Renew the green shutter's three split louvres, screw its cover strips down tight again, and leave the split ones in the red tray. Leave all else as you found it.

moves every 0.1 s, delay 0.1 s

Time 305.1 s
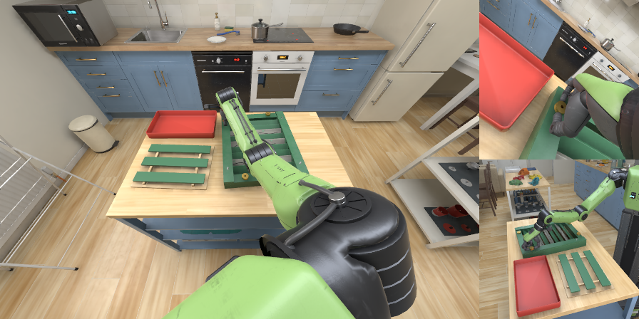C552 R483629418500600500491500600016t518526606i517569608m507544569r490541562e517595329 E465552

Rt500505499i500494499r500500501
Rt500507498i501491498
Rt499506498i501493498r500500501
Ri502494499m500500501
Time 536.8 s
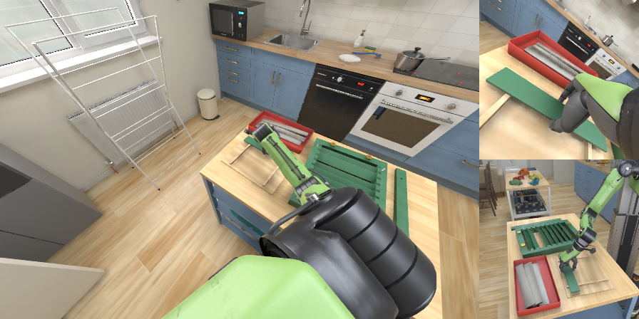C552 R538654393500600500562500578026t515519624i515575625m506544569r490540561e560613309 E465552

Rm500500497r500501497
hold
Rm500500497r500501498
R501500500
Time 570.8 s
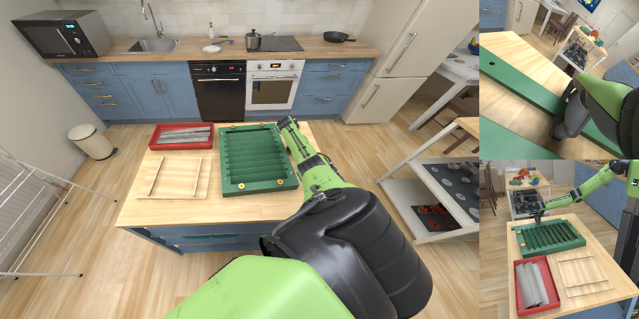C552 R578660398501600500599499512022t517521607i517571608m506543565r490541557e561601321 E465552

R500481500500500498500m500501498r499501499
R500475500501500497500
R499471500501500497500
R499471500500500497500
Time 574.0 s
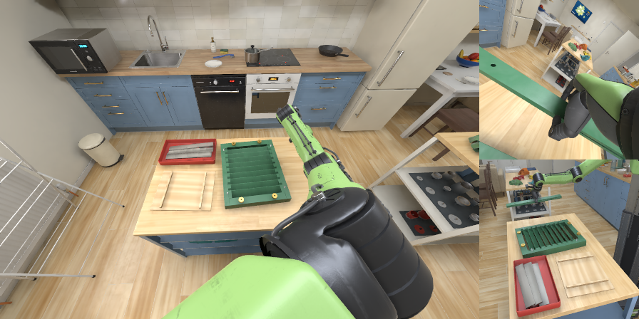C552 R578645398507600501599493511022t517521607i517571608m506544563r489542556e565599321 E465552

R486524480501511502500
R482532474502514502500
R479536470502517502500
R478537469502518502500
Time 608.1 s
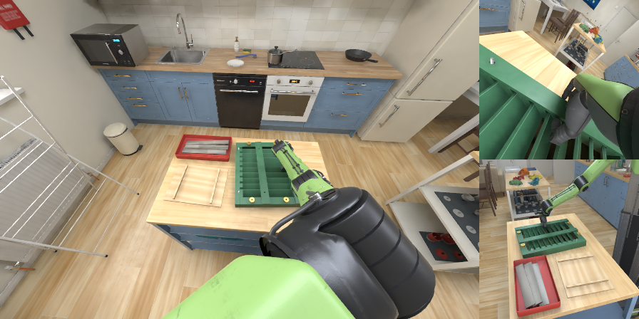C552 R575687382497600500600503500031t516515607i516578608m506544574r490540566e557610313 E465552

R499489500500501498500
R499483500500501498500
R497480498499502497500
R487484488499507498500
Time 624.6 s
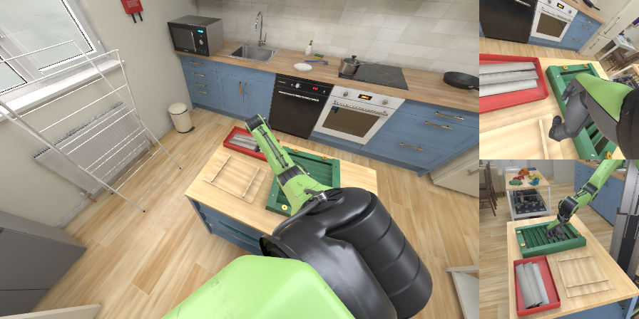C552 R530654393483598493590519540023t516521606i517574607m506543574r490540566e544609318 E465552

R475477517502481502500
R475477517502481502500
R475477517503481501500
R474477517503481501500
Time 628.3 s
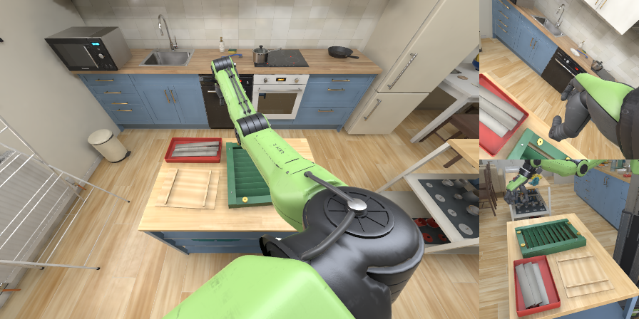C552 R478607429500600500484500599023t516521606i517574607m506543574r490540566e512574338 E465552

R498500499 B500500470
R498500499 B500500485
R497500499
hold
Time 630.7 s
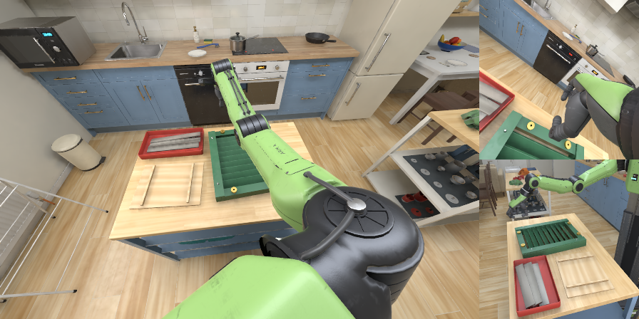C552 R478608428500600500484500599023t516521606i517574607m506543574r490540566e510576338 E465552

R500520500e500520500
R500520500e500520500
R500520500e500520500
R500520500e500520500
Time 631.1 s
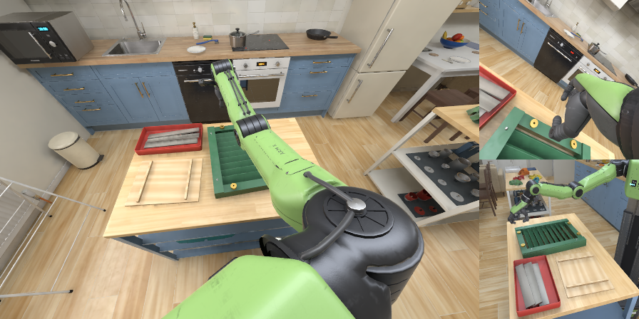C552 R478608428500600500484500599023t516521606i517574607m506543574r490540566e510576338 E465552

R500520500e500520500
R500520500e500520500
R500520500e500520500
R500519500e500520500
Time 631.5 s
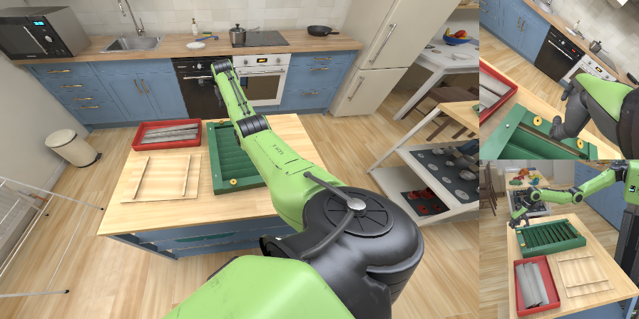C552 R478609428500600500484500599023t516521606i517574607m506543574r490540566e510576338 E465552

R500519500e500521500
R500521500e500522500
R500522500e500522500
R500521500e500521500
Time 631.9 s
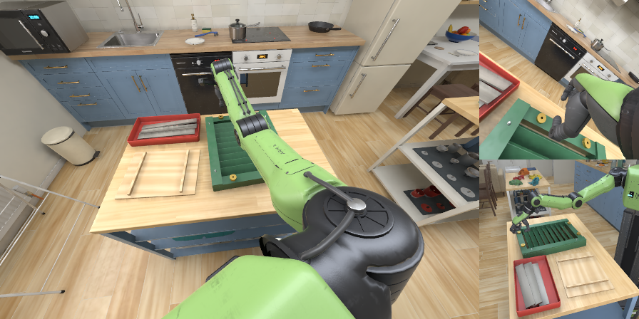C552 R478608428500600500484500599023t516521606i517574607m506543574r490540566e510576338 E465552

R500518499e500521500
R499514499e500519501
R499510500e500513501
R500505500
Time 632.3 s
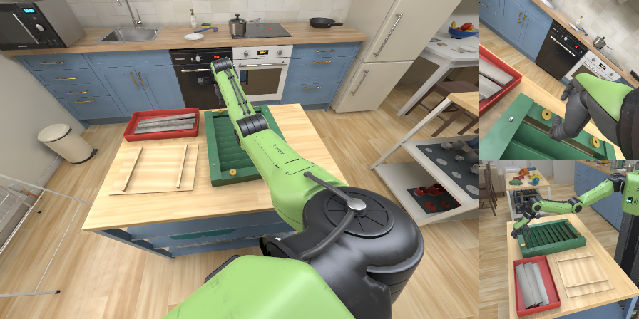C552 R478606428500600500484500599023t516521606i517574607m506543574r490540566e510575338 E465552

hold
hold
hold
hold
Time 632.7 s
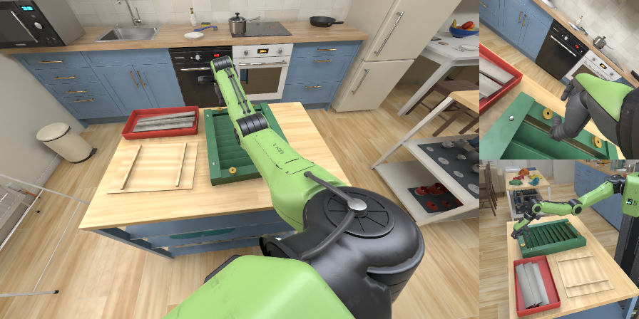C552 R478606428500600500484500599023t516521606i517574607m506543574r490540566e510574339 E465552

R497511500
R494522499500499500500
R495528499
R498525500
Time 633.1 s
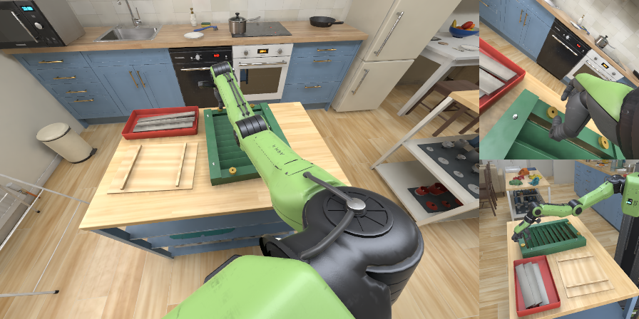C552 R476614428500600500483500598023t516521606i517574607m506543574r490540566e510576338 E465552

R500520500
R500515500
R500509500
hold
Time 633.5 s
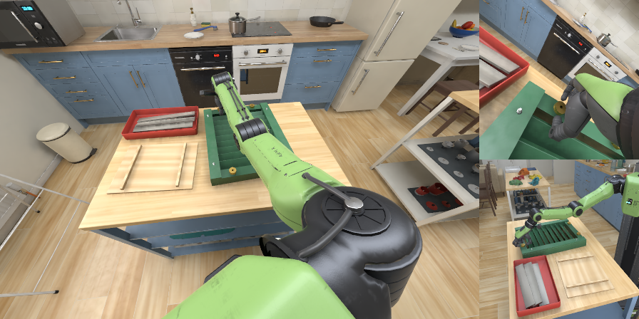C552 R476620428500600500483500598023t516521606i517574607m506543574r490540566e510578337 E465552

hold
Rt500504500i500496500
Rt501505500i501495500
hold
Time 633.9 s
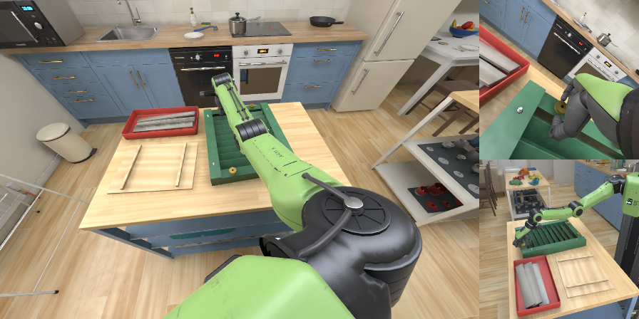C552 R476620428500600500483500598019t517523606i517571607m506543574r490540566e510578337 E465552

Ri501495500
Rt500501500i500495500
Rt500501500i500495500
Rt500503500i500495500
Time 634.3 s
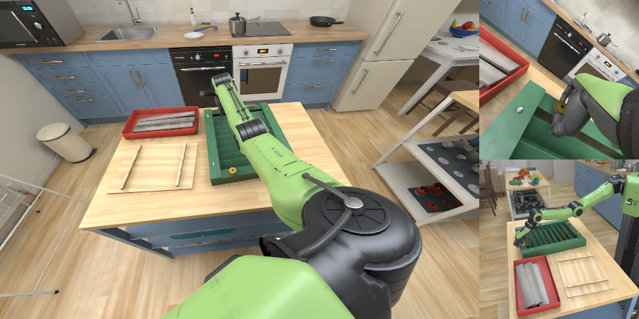C552 R476620428500600500483500598014t517526606i517565608m506543574r490540566e510578337 E465552

Rt500504500i500495500
Rt500501500i500499500
Rt500501499i500498499
Rt501503498i501496497m500500497r500500497
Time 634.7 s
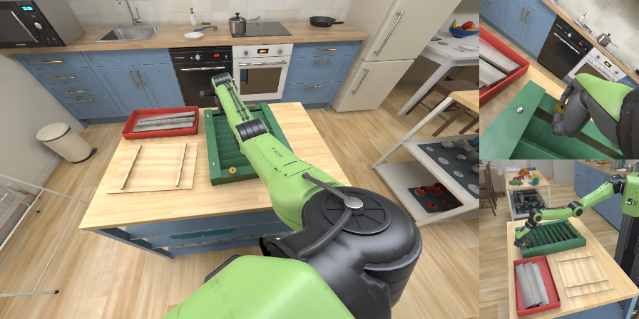C552 R476620428500600500483500598012t517527606i518564608m506543574r490540566e510578337 E465552

Rt500505498i501494497
R500499500m500500497r500500497
R499496500t500505498i501493497m500500497r500500497
R499491500m500500497
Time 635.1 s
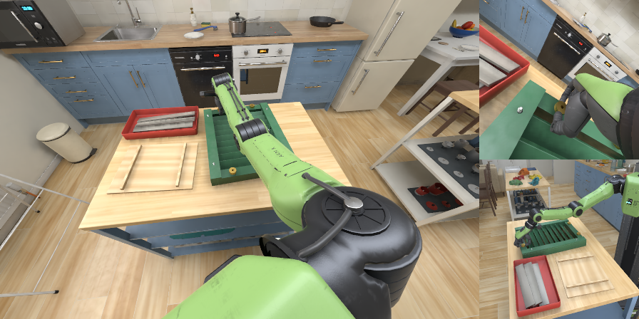C552 R476620428500600500483500598010t517529606i518563607m506543570r490540562e510578337 E465552

R500487500m500500497r500500497
R497485498500499500500i501493498m500500497r500501497
R480486491501496501500
R463489483501493502500m500500497r500501498
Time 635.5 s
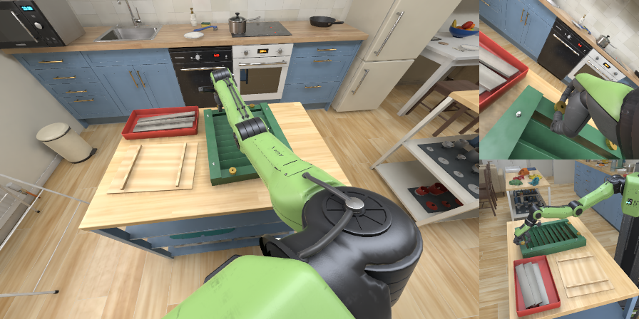C552 R473614427499600500481500598009t518530606i518564608m506544566r490541558e508577337 E465552

R463494475501492501500
R476496472500494500500m500501498r500501498
R490498476499496499500
R497499483498498499500
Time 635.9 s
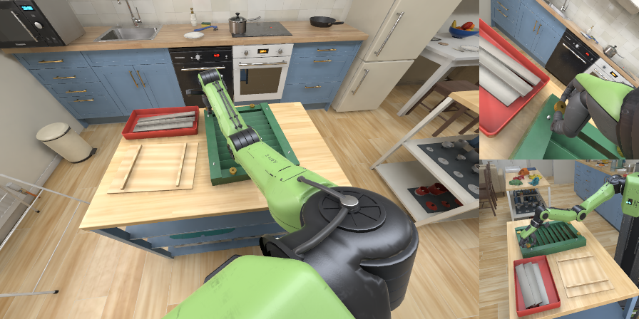C552 R463612417499600501472499596010t518530606i518564608m506544564r490542556e505585332 E465552

R500500491499499499500
R499500497
hold
hold
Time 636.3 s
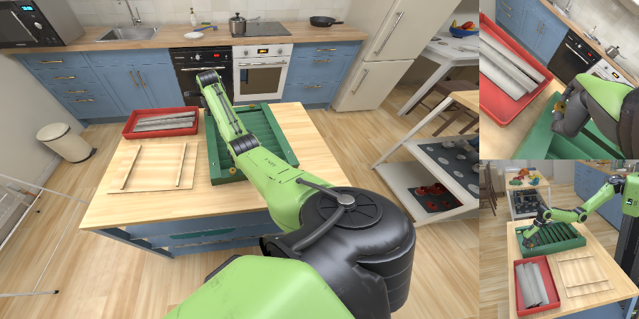C552 R463612414500600500471500596010t518530606i518564608m506545564r490542556e505587331 E465552

R499504500
R499508500
R499509500
R500507500
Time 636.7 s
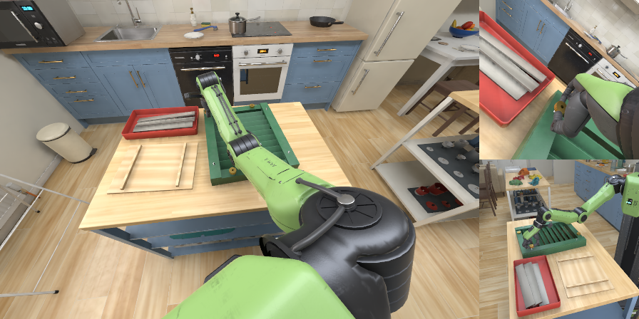C552 R462615415500600500471500596010t518530606i518564608m506545564r490542556e505587330 E465552

R500505500
R500504500
R500504500
R500505499
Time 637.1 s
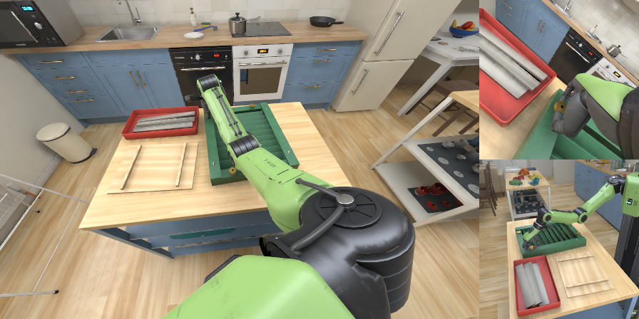C552 R462617415500600500471500596010t518530606i518564608m506545564r490542556e505588330 E465552

R500504499
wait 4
Rt500502499i500499499m500500501r500500501
Rt500498500i500504500m500500502r500499502
Rt499497500i501504500m500500503r500499503
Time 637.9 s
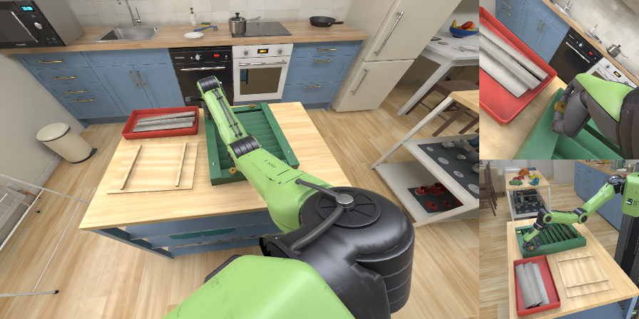C552 R462617415500600500471500596011t518530606i517566608m506544565r490542557e505589330 E465552

Rt495498500i506502500m500500503
Rt490500500i510499500r500500502
Rt488503500i511496500m500500502
Rt491504500i507495500r500500502
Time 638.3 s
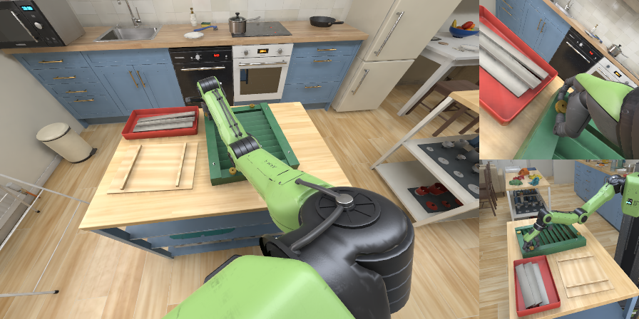C552 R462618414500600500471500596012t508529606i527566608m506544568r490541560e505589330 E465552

Rt497505500i502494500m500500502
Rt503506499i498493499
Rt505507499i496493498
Rt505505499
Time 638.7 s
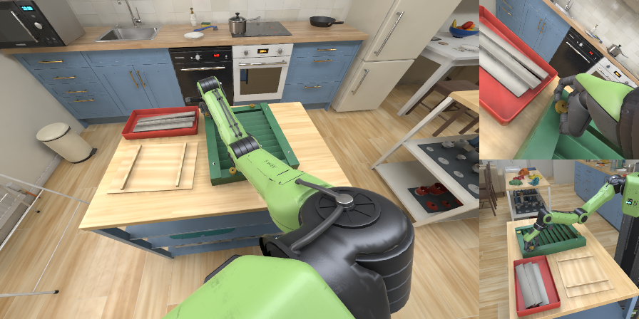C552 R462618414500600500471500596004t506534606i529560608m506544570r490541561e505589330 E465552

Rt505504499r500500501
Ri496497498m500500501
Rt506503498i495497498
Rt507502498i494497498
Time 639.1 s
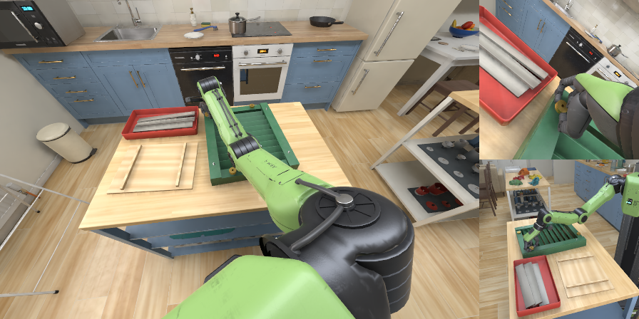C552 R462618414500600500471500596005t508533607i527562609m506544570r490541562e505589330 E465552

Rt508502498i494497498
Rt508502497i495496497
R499500501t507503497i496494497
Rt505503497
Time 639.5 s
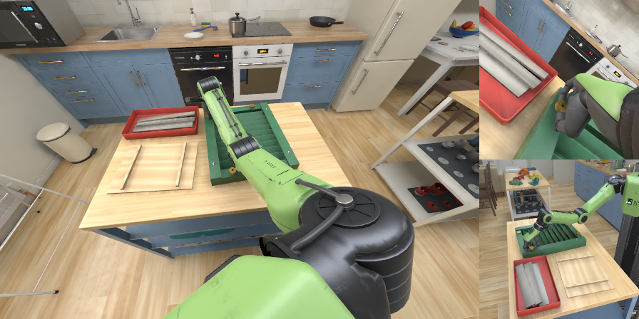C552 R462618414500600500471500596008t515532607i520565609m506544571r490541562e505589330 E465552

Rt502498499i498499499
Rt502497499i499503499
Rt501497499i500504499
Rt497498500i503502500
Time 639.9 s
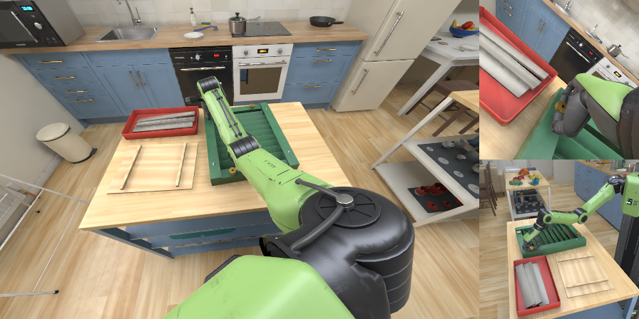C552 R462618415500600500471500596013t518528606i518567608m506544571r490541562e505589330 E465552

Rt492500500i508500500
Rt488502500i511497500
Rt489503500i510495500
Rt495504500i505494500
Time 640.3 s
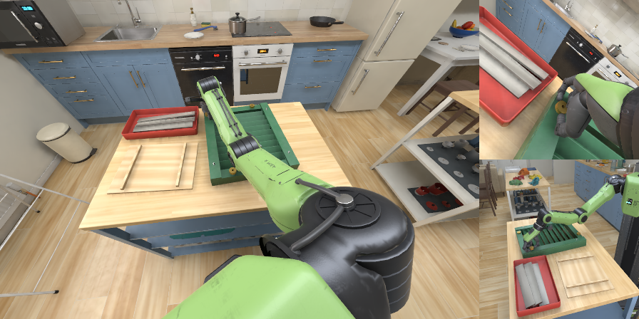C552 R462618415500600500471500596011t506529606i529565608m506544571r490541562e505589330 E465552

Rt500506499i499493499
Rt504508499i496493498
Rt506506499i496494498
Ri497496499
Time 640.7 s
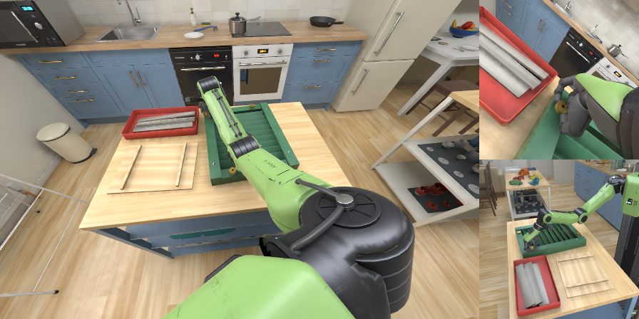C552 R462618415500600500471500596004t506533606i528560608m506544571r490541562e505589330 E465552

Ri496497499
Rt506504498
Rt507503498i495497498
Rt508503497i495497497
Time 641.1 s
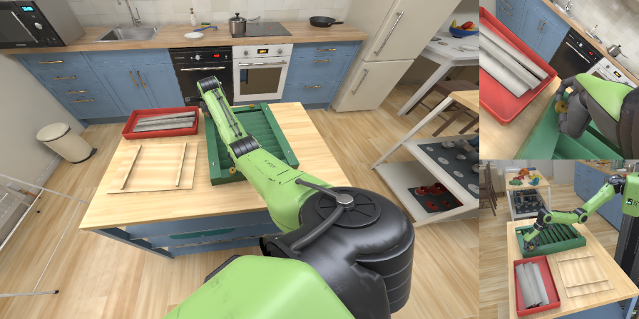C552 R462617415500600500471500596006t509533607i526562609m506544571r490541562e505589330 E465552

Rt508503497i494496497
Rt507503497i495495497
Rt506503497
Rt503498499i498499499
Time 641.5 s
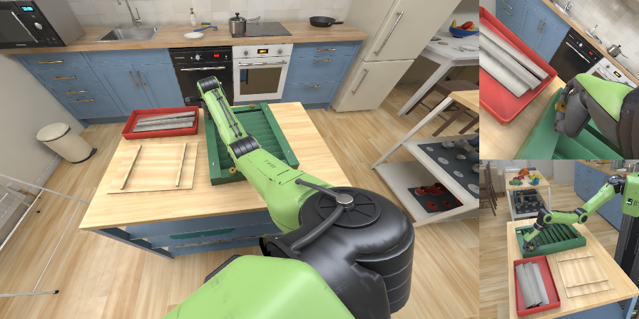C552 R462618415500600500471500596009t516531607i518565609m506544571r490541562e505589330 E465552

Rt502498499i499502499
R500500500t501497499i499504500
Rt499498499i502503500
Rt494499500i507501500
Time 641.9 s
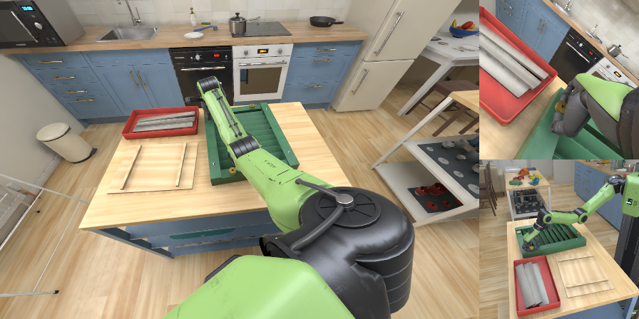C552 R462618415500600500471500596014t517528606i518568608m506544571r490541562e505589330 E465552

Rt489501500i511498500
Rt488503500i511495500
Rt492504500i506495500
Rt499505500i501494499
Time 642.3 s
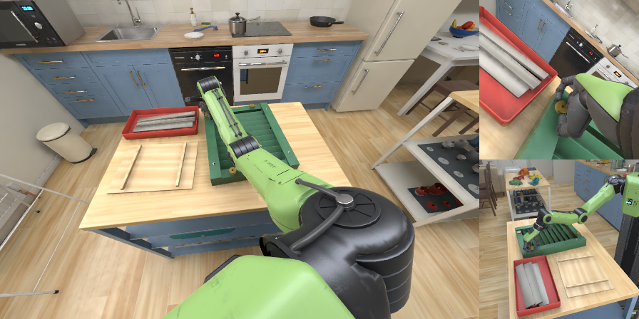C552 R462618415500600500471500596009t505530606i530564608m506544571r490541562e505589330 E465552

Rt503507499i496493498
Rt505507499i496493498
Rt505505499
Rt505504499i497496499
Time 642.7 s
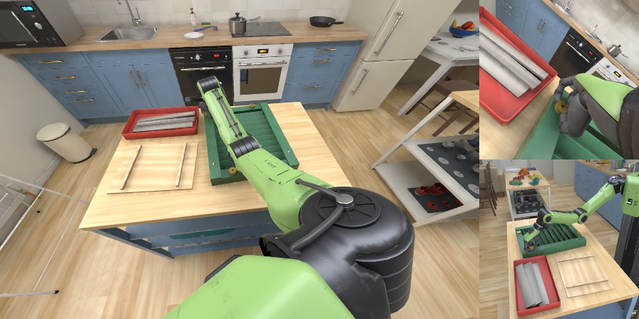C552 R462617415500600500471500596004t506533606i528560608m506544571r490541562e505589330 E465552

Rt506503498i496497498
Rt507503498i495497498
Rt507503498i494497498
Rt508503498
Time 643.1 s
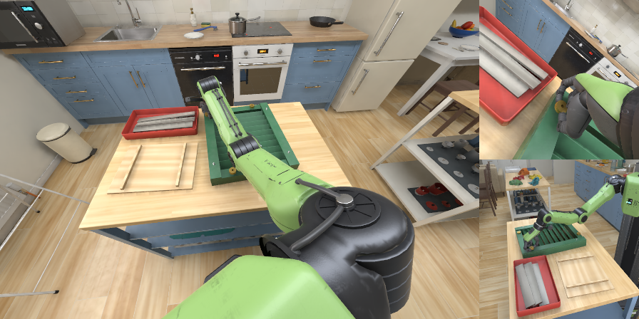C552 R462617415500600500471500596006t510533607i524563609m506544571r490541562e505589330 E465552

Rt508503497i495495497
Ri496495497
Rt505504497
Rt502498499i498500500
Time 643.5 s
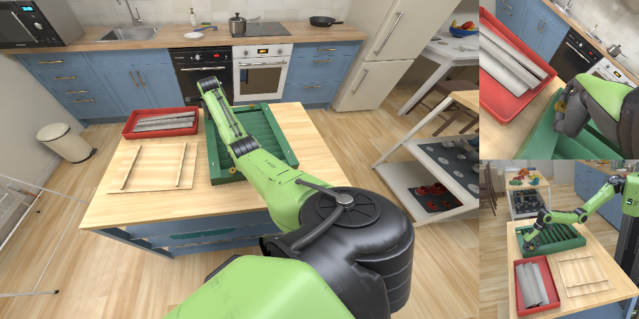C552 R462618415500600500471500596009t516531607i518565608m506544571r490541562e505589330 E465552

Rt502497499i500503500
Rt501497499i501504500
Rt496499499i504502499
Rt491501500i509499500
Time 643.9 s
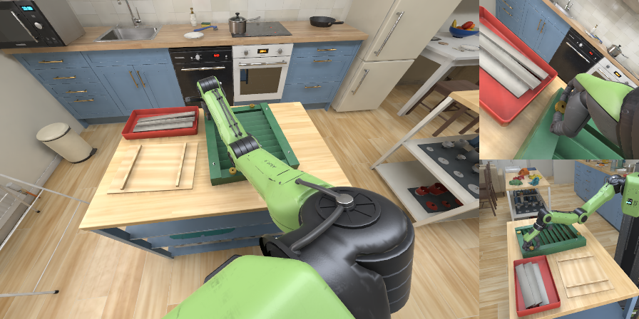C552 R462618415500600500471500596014t517527606i519568608m506544571r490541562e505589330 E465552

Rt487502500i511496500
Rt490503500i509495500
Rt496504500i504495499
Rt502506500i498494499
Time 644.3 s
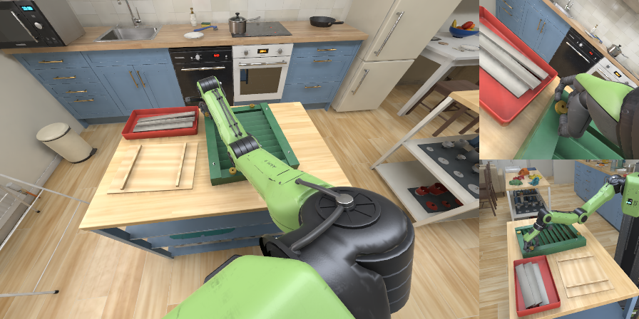C552 R462618415500600500471500596008t504531606i531563608m506544571r490541562e505589330 E465552

Rt505508499i496493498
Rt505506499i496495499
Ri497496499
Rt505504498i496497498
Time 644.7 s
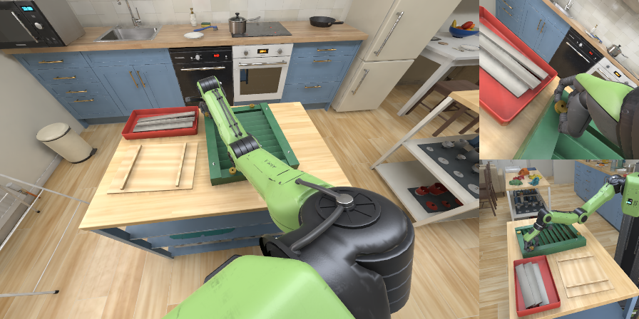C552 R462617415500600500471500596004t506533607i528560608m506544571r490541562e505589330 E465552

Rt506503498i495497498
Rt508503498i495497498
Rt508503498i495497498
Rt508503497i495496497
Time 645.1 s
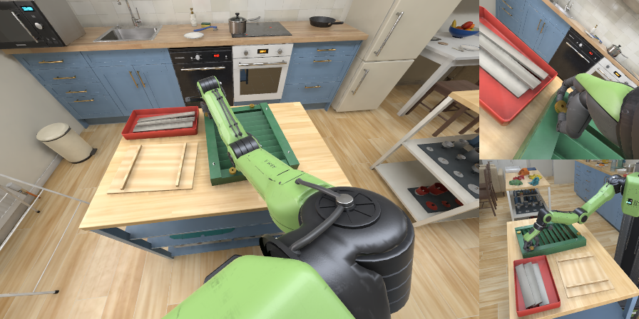C552 R462617415500600500471500596007t511532607i523564609m506544571r490541562e505589330 E465552

Rt507503497i495495497
Rt506504497
Rt502499499i498499500
Rt502498499i500502500
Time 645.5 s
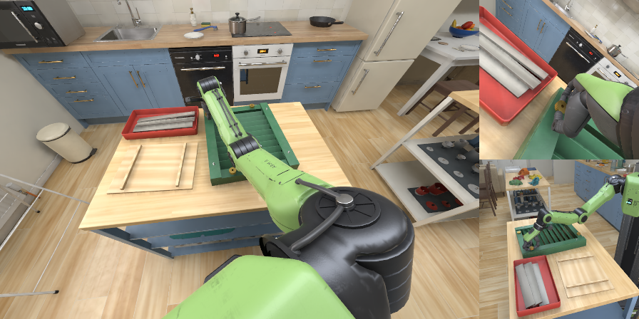C552 R462618415500600500471500596010t517530607i517565608m506544571r490541562e505589330 E465552

Rt501497499i500504500
Rt498498499i503503499
Rt492499500i507500500
Rt488502500i511497500
